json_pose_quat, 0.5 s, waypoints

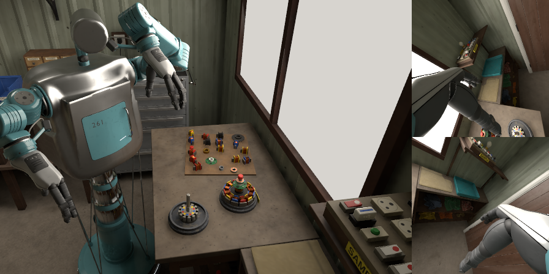R 451 -375 437, 0 0 -100, 100 0 0, 96, tips 15 -12 123, 21 106 124, 4 106 125. L 482 -37 600, 0 0 -100, -100 0 0, 96, tips 15 12 123, 21 -106 124, 4 -106 125. Base. Camera 1038 -567 960, -51 67 -54, 79 62 2
{"right": {"position": [0.451, -0.375, 0.437], "rotation": [0.000, 0.707, 0.707, 0.001], "gripper": 0.096, "thumb": [0.015, -0.012, 0.123], "index": [0.021, 0.106, 0.124], "middle": [0.004, 0.106, 0.125]}, "left": {"position": [0.482, -0.037, 0.600], "rotation": [0.000, -0.707, 0.707, 0.001], "gripper": 0.096, "thumb": [0.015, 0.012, 0.123], "index": [0.021, -0.106, 0.124], "middle": [0.004, -0.106, 0.125]}, "base": [0.000, 0.000, 0.000]}

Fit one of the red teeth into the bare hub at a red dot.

{"left": {"position": [0.503, -0.006, 0.490], "rotation": [-0.222, -0.563, 0.796, -0.034]}}
